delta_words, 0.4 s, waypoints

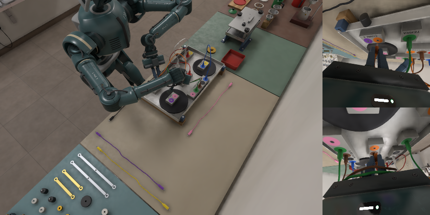R 115 823 688, 25 77 59, -92 0 39, 9. L -21 822 681, 24 76 -60, 93 1 38, 9. Base. Camera 924, 0 86 52, 100 0 0

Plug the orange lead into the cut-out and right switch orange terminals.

R down 16 tipaway 0 close 8 L down 16 tipaway 0 close 8 B500500500
